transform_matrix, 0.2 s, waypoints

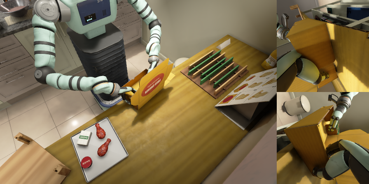R 583 -98 779, 54 9 -84, -2 100 9, 31, tips 13 21 104, 17 67 106, 3 63 105. L 565 101 774, 87 7 -49, -8 100 0, 0, tips 9 -33 103, 17 -42 105, 3 -42 105. Base. Camera 940 -304 1445, -47 33 -82, 60 80 -3
right matrix: -0.844 -0.019 0.536 0.583 0.033 0.996 0.086 -0.098 -0.536 0.090 -0.840 0.779; gripper: 0.031; thumb: 0.013 0.021 0.104; index: 0.017 0.067 0.106; middle: 0.003 0.063 0.105
left matrix: -0.492 -0.081 0.867 0.565 -0.042 0.997 0.069 0.101 -0.870 -0.003 -0.494 0.774; gripper: 0.000; thumb: 0.009 -0.033 0.103; index: 0.017 -0.042 0.105; middle: 0.003 -0.042 0.105
base: 0.000 0.000 0.000

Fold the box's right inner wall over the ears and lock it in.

right matrix: -0.809 -0.032 0.587 0.587 0.015 0.997 0.076 -0.101 -0.588 0.071 -0.806 0.775; gripper: 0.024; thumb: 0.013 0.024 0.103; index: 0.017 0.062 0.105; middle: 0.003 0.059 0.105
left matrix: -0.492 -0.092 0.866 0.565 -0.045 0.996 0.080 0.100 -0.869 0.000 -0.494 0.772; thumb: 0.015 -0.056 0.093; index: 0.016 -0.024 0.096; middle: 0.004 -0.036 0.102
base: -0.001 0.001 0.001
